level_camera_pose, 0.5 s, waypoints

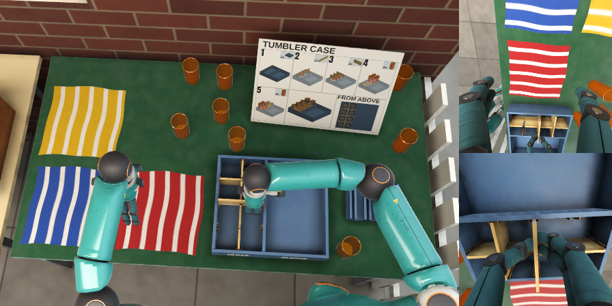R 56 1371 337, -1 100 -1, -5 -1 -100, 0, tips 0 -9 144, 12 8 146, -12 8 146. L -263 1233 324, -1 100 0, 5 0 100, 126, tips 0 75 145, 12 -74 147, -12 -74 147. Base. Camera 1461, -1 94 34, 100 1 0
R514843334499600499495499400000t500500500i500500500m500500500 L434808331499600500505500600126t500500500i500500500m500500500 B500500500

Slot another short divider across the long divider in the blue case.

R514846334499600498495498400000t500519489i500484492m500484492
